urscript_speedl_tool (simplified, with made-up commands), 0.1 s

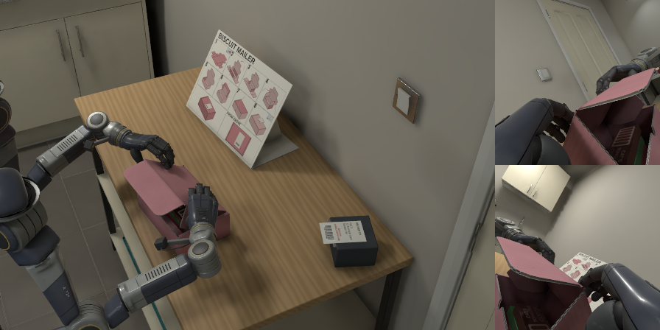R -149 1136 1148, -20 68 70, 6 -71 70, 70, tips 14 4 125, 21 89 125, 4 89 125, -12 90 122, -27 91 109. L -256 1146 1314, 57 68 -46, -66 71 23, 57, tips 15 -12 125, 21 -86 125, 4 -82 125, -13 -79 121, -28 -80 109. Base. Camera 2092, 0 65 76, 100 0 0

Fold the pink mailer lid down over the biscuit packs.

right: speedl(in_tool([0.001, -0.006, 0.002, 0.00, 0.00, 0.00]), a=5)
right: rq_move(70)
right: set_thumb([0.002, 0.000, -0.011])
right: set_index([0.000, 0.000, 0.000])
right: set_middle([0.000, 0.000, 0.000])
right: set_ring([0.000, 0.000, 0.000])
right: set_little([0.000, 0.000, 0.000])
left: speedl(in_tool([-0.001, 0.007, 0.004, 0.00, 0.00, 0.00]), a=5)
left: rq_move(104)
left: set_thumb([0.000, 0.000, 0.000])
left: set_index([-0.001, -0.013, -0.001])
left: set_middle([0.000, 0.000, 0.000])
left: set_ring([0.000, 0.000, 0.000])
left: set_little([0.000, 0.000, 0.000])
set_base([0.000, 0.000, 0.00])
